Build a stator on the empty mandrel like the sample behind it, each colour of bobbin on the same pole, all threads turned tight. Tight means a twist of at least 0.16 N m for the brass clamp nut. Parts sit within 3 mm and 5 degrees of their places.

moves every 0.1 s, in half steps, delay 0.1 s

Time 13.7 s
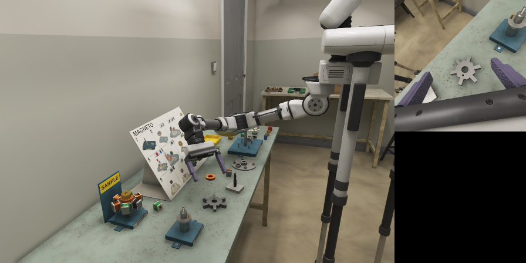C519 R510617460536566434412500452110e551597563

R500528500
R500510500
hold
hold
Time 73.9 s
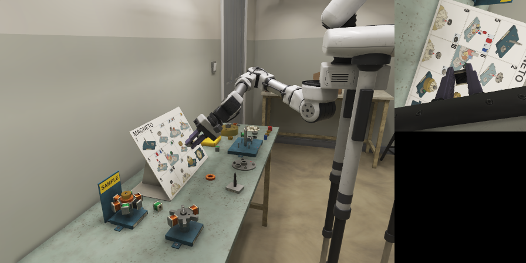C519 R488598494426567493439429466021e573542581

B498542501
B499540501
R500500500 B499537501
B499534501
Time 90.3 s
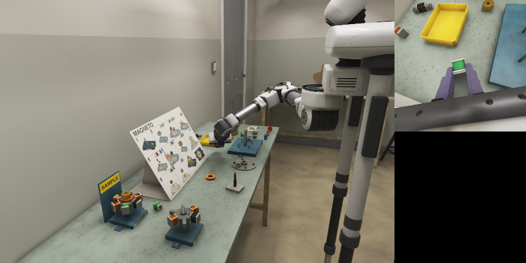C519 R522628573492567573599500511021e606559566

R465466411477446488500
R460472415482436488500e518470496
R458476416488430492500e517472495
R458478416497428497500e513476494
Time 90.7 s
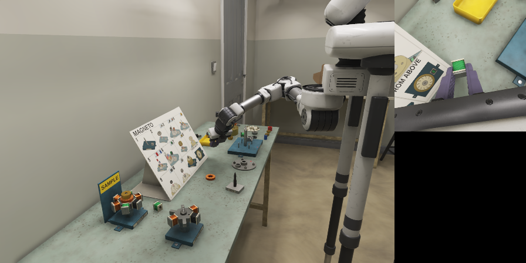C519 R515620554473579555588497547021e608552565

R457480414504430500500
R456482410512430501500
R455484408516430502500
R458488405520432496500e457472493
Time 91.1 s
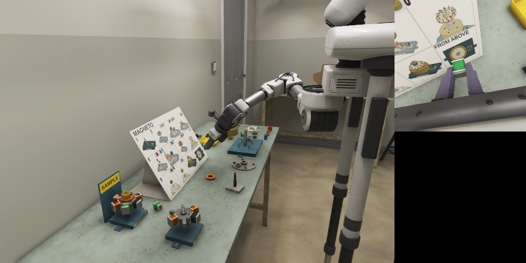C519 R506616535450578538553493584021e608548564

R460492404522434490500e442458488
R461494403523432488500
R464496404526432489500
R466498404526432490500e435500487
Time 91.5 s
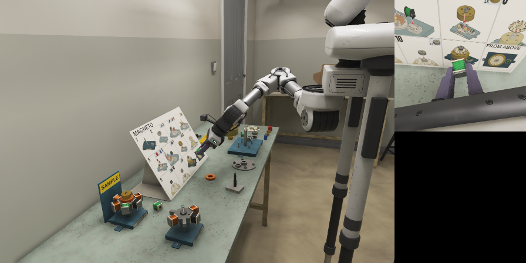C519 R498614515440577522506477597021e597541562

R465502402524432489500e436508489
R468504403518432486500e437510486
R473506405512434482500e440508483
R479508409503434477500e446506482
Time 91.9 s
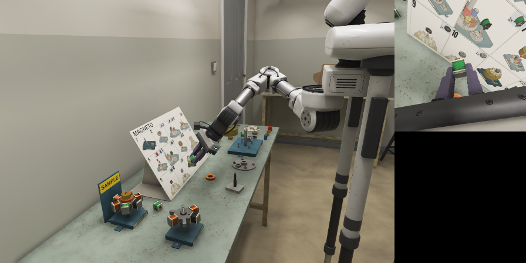C519 R491614494440579505458463583021e583541558

R482510411495434474500e447504480
R485508417487432475500e451522484
R488506420481432478500e456552494
R490504423475434483500
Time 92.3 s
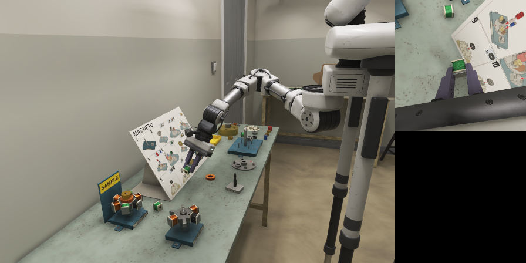C519 R487616475459588478419475553021e571543554

R494504424467438486500
R495506421463442490500
R495504419461448491500
R494506413458456490500
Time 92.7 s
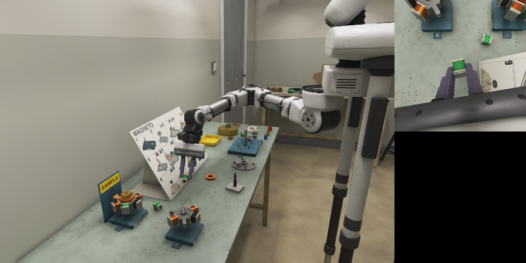C519 R486617459485583446401492515021e561562552

R496510408459464492500
R499520415471476493500
R502526431485488496500
R501524458495496498500
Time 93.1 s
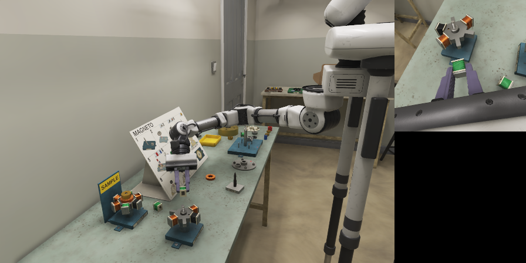C519 R485620441508566425401499489021e551582543

R502518479
R499508494
R499502498
hold
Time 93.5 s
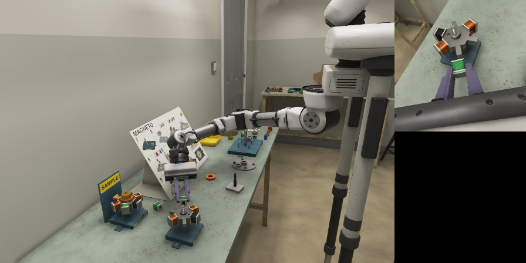C519 R485624435510564424401500487021e548586540

hold
R500500500
R498500496
R498500495
R497500493499500498500
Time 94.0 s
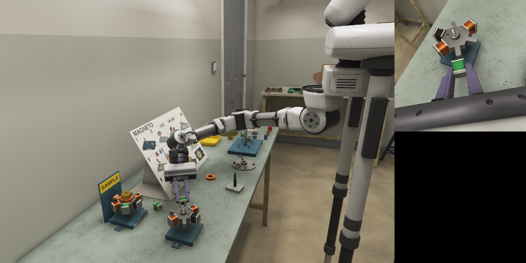C519 R485624434510564424401500488021e548586540

R499500492
R500500491
R501500488
R501500488
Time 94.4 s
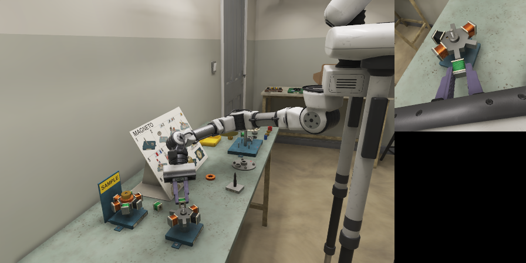C519 R485624432510564424401501488021e547586539

R501500488
R501500488
R501500488
R500500491
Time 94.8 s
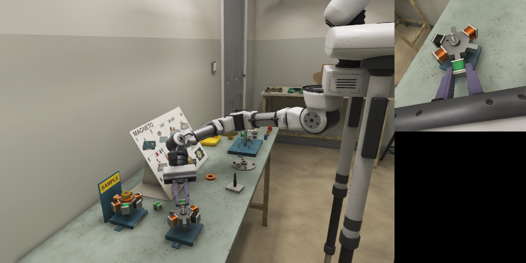C519 R485624430510564424401501487021e546586538

R500500491
R500500491
R502500490
R502500490
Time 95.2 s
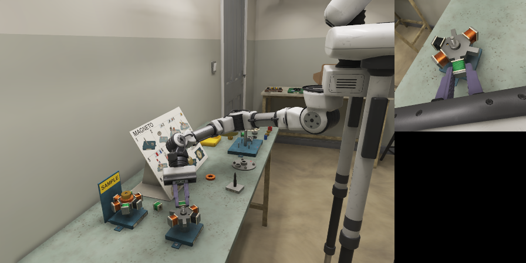C519 R485624428510564424401501488021e545586537

R502500490
R502500490
R501498493
hold
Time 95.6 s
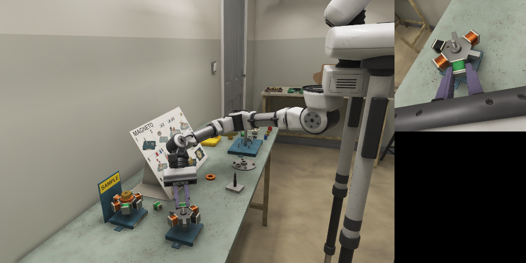C519 R486624426510564424401501488021e544586536

hold
R499500498500500500510
R499500498500500500509
hold
hold
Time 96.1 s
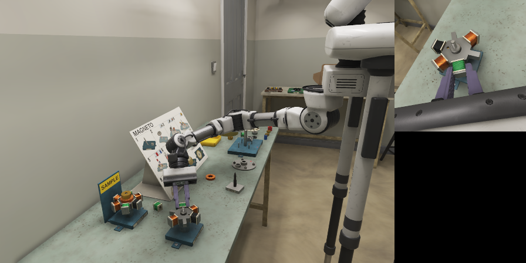C519 R486624426510564424401501487021e544585536

hold
hold
R500500500
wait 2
R500492500
R501480502
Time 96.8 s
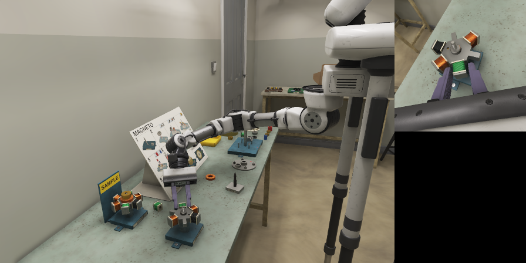C519 R486624425510564424401501488030e544585536

R503458507
R505442522500500500520
R512444561
R513456599
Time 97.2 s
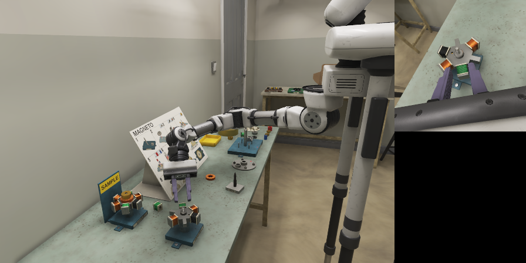C519 R486616427510564424401501488030e545581537

R512468620507504506500
R505476620516510511500
R501482616528518514500
R498484608536526517500
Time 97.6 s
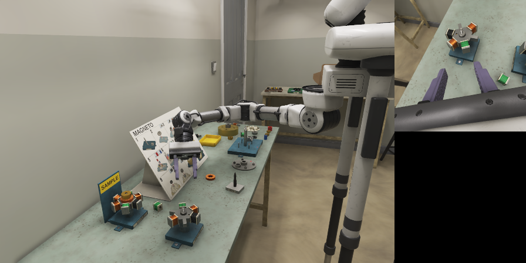C519 R488609450504568427400497491050e557576549

R497486602539534520500
R497488596540540521500
R495490592538544522500
R497488591537546523500
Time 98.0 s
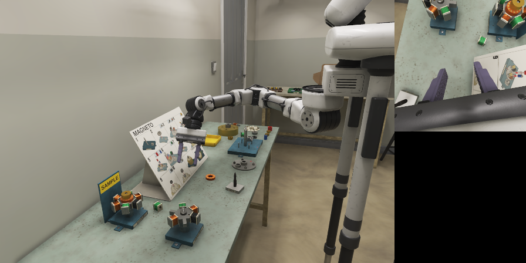C519 R487605472479584450402483512050e572559558

R499486592535548524500
R502482593532550527500
R504482597527550527500e558466507
R507478604524548529500e558496513
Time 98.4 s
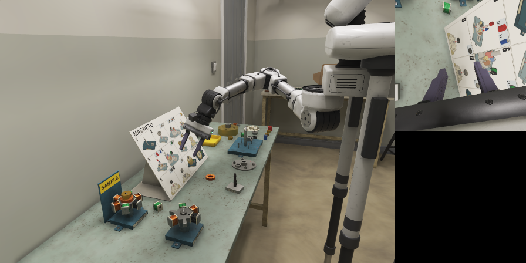C519 R487602492451586484417460537050e586539559

R512478611517548528500
R518476615511548524500
R525478616503548516500
R531480618494548511500
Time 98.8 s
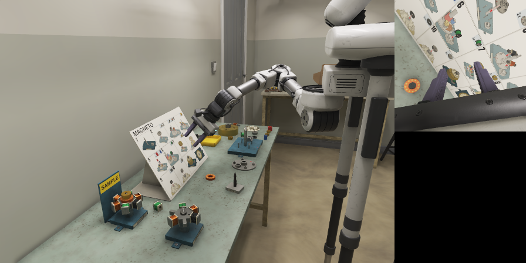C519 R489597514435575514443440556050e599539561

R538484619489548509500
R539488618489548509500
R541492617489548509500e564510500
R541500617484546509500e560514497
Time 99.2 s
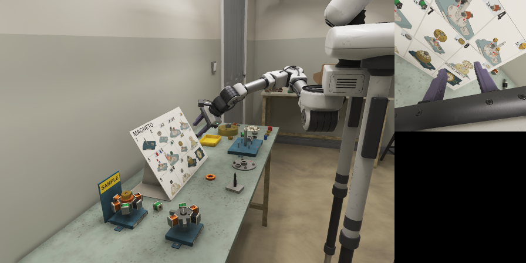C519 R497594540438572532471441575050e614541562

R538510619482544508500
R531520618476542506500
R516534614469540505500
R500546607466540507500
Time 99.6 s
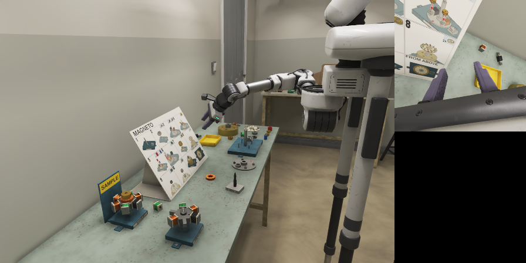C519 R504596565446573541501452588050e625546562

R482554602463542510500
R466558596463542514500
R453560591466540517500
R442562587472538517500
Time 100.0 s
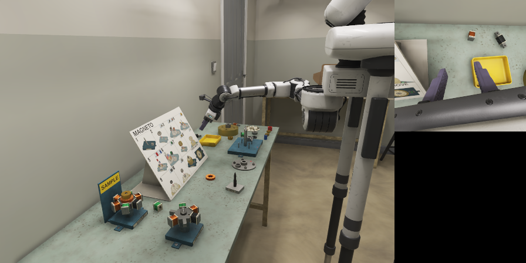C519 R501606587452581535530478593050e621558565

R434564582480530513500
R429564576484520509500
R433558565490512507500
R443548549
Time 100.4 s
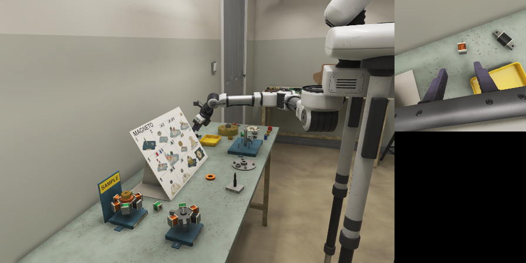C519 R489620604452582531551497586050e606570566

R466534526501502502500
R485522507
hold
hold
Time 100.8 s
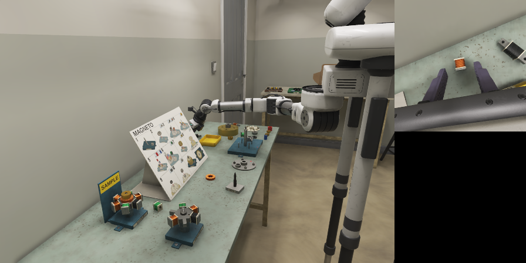C519 R481629611452582531554500584050e596575565

hold
hold
R492508506
R486516508500502500500
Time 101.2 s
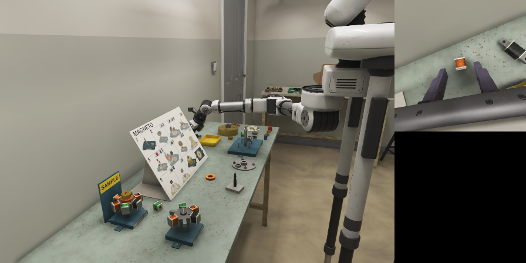C519 R481629611452582531554500584050e596575565

R486522508500504500500
R492524506500504500500
R495526504
R498526501
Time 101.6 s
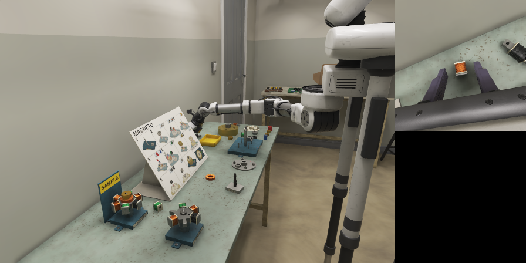C519 R478633612452582532556500583050e593577564

R500522500
R500516500
R500508500
hold
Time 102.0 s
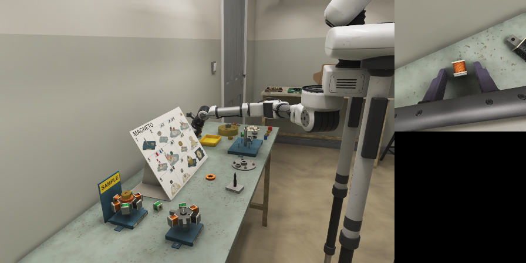C519 R478638613452582532556500583050e592579564

hold
R501500502500500500460
R501500502500500500460
R500500500500500500460
R500500500500500500460
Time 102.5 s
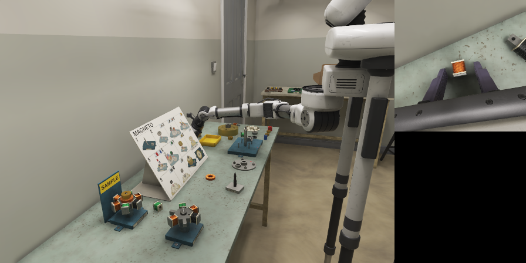C519 R478638613452582532556500583045e592580563

R500500500500500500470
hold
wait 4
R500492500
R502480499
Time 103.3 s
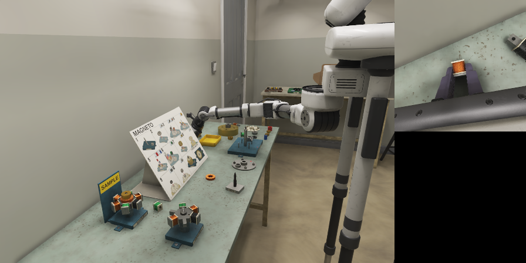C519 R478638613452582532556500583021e592580563

R511456495
R525436487
R541418469
R553412452504496498500
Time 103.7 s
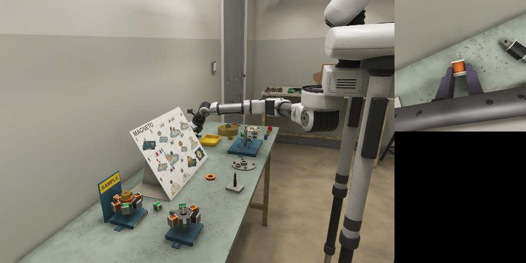C519 R481630611452582532556500583021e596575565

R557412437510490493500
R557420426514482487500
R553430417520474482500
R550440410525464478500
